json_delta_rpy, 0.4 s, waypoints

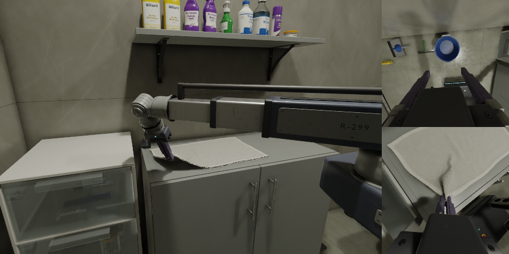R 417 -646 866, -37 -28 -89, -76 64 12, 3. L 793 170 839, 0 0 -100, 0 -100 0, 80. Camera 561 54 1182, -30 -92 -27, -95 31 0

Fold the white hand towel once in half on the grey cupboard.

{"right": {"position": {"x": -44.4, "y": -12.6, "z": 37.2}, "rotation": {"roll": -3.9, "pitch": 15.9, "yaw": 7.0}, "grip": 0.01}}
